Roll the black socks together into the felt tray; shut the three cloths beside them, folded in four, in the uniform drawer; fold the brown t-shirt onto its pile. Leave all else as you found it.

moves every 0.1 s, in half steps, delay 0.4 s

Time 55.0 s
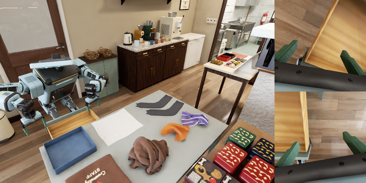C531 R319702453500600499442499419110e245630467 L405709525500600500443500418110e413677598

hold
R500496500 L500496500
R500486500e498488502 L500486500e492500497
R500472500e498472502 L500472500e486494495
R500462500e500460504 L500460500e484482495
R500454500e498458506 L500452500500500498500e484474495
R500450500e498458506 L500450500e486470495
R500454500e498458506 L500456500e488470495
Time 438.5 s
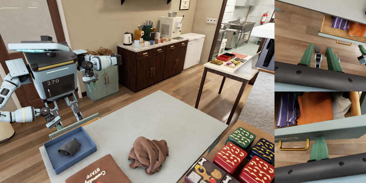C531 R351732474560574470437520425000e258665449 L410662525511598487424500435033e453618591

R537500461482506495500
R535498463484506495500
R530498468488504495500
R528498472492502497500
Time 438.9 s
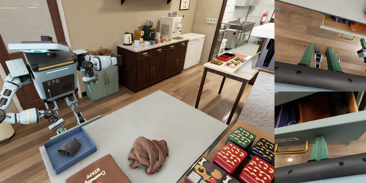C531 R358732466561566456434512426000e264668450 L410662525511598487424500435033e453618591

R524498476494500498500e518496497
R522498480e514492495
R519498481498500498500
R517498483498500498500
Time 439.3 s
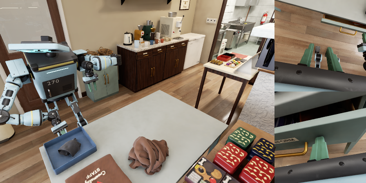C531 R365733458560559447430507429000e270672451 L410662525511598487424500435033e453618591

R517498485
R515498487
R513498489
R511498491498498498500
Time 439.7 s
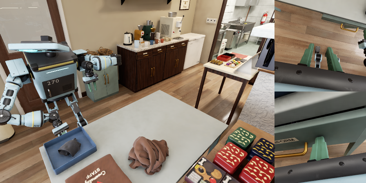C531 R368733454561558446430506429000e272671450 L410662525511598487424500435033e453618591

hold
hold
hold
R506498496
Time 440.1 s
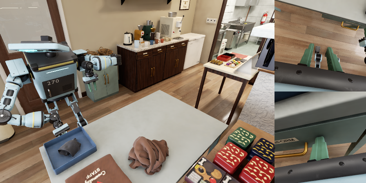C531 R370733452561558445430506429000e273670450 L410662525511598487424500435033e453618591

R509498493
R511498491
R511498491
R515498487
R517498483 L502502498
R517498481
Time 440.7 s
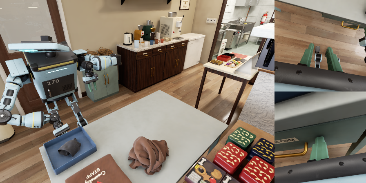C531 R371733451561557445430506428000e273670450 L410662525511598487424500435033e453618591

R520498479
hold
hold
R509494491498500498500e506494494 L504502494500500500503
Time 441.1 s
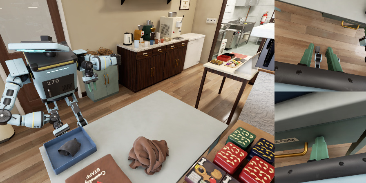C531 R371733451561558446430506428000e274670450 L410662525511598487424500435033e453618591

R496492504500500500500 L505500492500500500504
R480488521 L502498494
R463488537502500502500 L500496496
R457488541504500504500 L500496494502500500500
R461484535506500504514e480492497 L501496492502500502504
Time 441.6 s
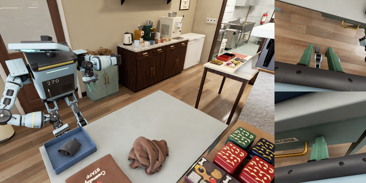C531 R371733451561558446430506429000e274670450 L410662525511598487424500435036e453618591

R464478529508500507509e483482491 L503496490
R466468526511500511509 L505496490
R462456521517500515500 L503496490
R461444517521500518516 L501496490500500500503
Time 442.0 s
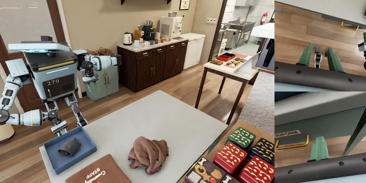C531 R363729459559561447430506429000e268669450 L410661523511599487424500435041e452618589

R463436517525500520500 L503494490502500500500
R467430516524500522508e490442473 L503494490
R473426512524500522500e498440474 L503494488
R481426509523500520505e504444478 L503496488500500500504
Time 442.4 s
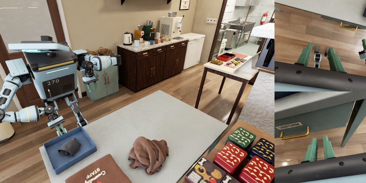C531 R356723464555569452429507429016e265665447 L411661521510599487424500435041e452618588

R492424503519500519500e518448479 L503496490
R500418498514502521504e532450480 L503496490
R507410492514502521500e537446483 L503496490500500502500
R511402487514502521505e539440483 L503494490502500502504
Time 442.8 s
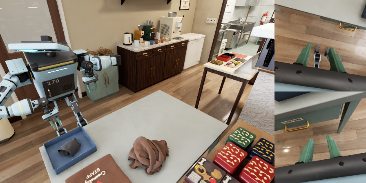C531 R348708467543584466428509431033e262653442 L412659519510599488424500435044e452617586

R513402487513502519500e541442487 L503496492
R515402485511502517504e541444491 L503496492
R515408485511502517500e542448495 L503496492
R513420487511502515504e534456497 L500498494500500500503
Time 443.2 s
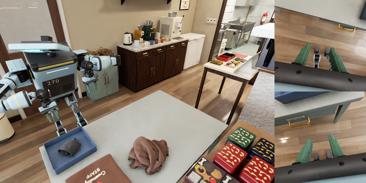C531 R348690467529593477426506433042e267641438 L412659517510599488424500435048e452617585

R511432489507502513500e530460498 L500498494
R509450491505500508500e524462502
R506472494504500504500e510474501
L500500500
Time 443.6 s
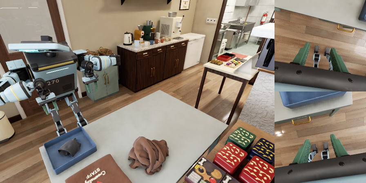C531 R350668464516598485425502434051e275629435 L413658515509599489424500435052e451616583

hold
hold
hold
B503502500
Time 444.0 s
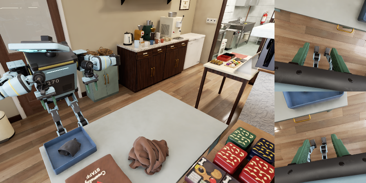C531 R352657462509599490424500435055e280622435 L413657514509599489424500435055e451616582

B509506500
B516512500
B522516500
B528520500
B533524500
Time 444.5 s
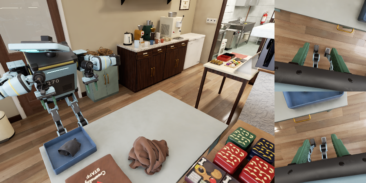C531 R353657462510599489424500435055e281622435 L413657514509599489424500435055e453616582

B537528500
B541530500
B545533500
B547535501
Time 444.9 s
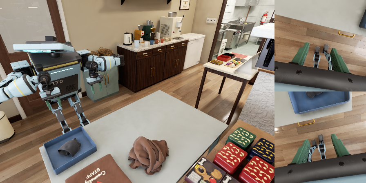C531 R366657459509599489424500435055e296622432 L426657511509599489424500435055e467616579

B549536501
B550536500
B550537500
B549536500
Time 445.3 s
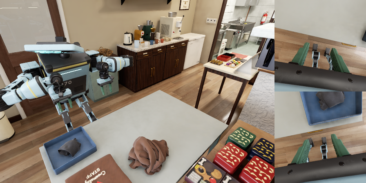C531 R385657454509599489424500435055e313622428 L446657507509599489424500435055e484616575

B548535500
B546533500
R498500500 B542531500
B538528500
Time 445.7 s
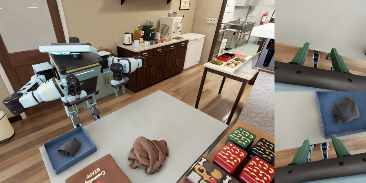C531 R412657448509599490424500435055e340622422 L473657501509599489424500435055e511616569

B534525500
B529522500
B524517500
B518513500
